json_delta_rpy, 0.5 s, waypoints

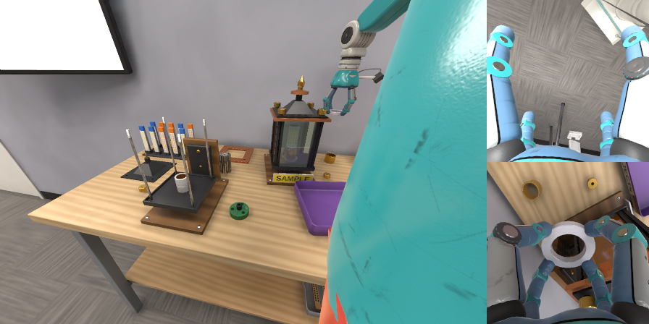R 206 -758 1007, 1 0 -100, 69 73 0, 50, tips 0 -31 122, 32 0 122, 0 32 122, -31 0 122. L 271 330 1151, 1 1 -100, 0 -100 -1, 126, tips 0 73 123, 73 0 123, 0 -73 123, -73 0 123. Base. Head -54 29. Camera 129 -74 1124, 51 -71 -48, -81 -58 0

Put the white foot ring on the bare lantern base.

{"right": {"position": {"x": 124.3, "y": 42.1, "z": 102.9}, "rotation": {"roll": 0.2, "pitch": 0.4, "yaw": 1.3}, "grip": 0.28, "thumb": {"thumb_x": 0.0, "thumb_y": 34.2, "thumb_z": -19.2}, "index": {"index_x": -44.5, "index_y": 0.0, "index_z": -29.5}, "middle": {"middle_x": 0.0, "middle_y": -45.9, "middle_z": -30.3}, "ring": {"ring_x": 44.5, "ring_y": 0.0, "ring_z": -30.0}}, "left": {"position": {"x": 0.2, "y": 0.0, "z": -0.1}}, "head": {"pan": 0.1, "tilt": 0.0}}
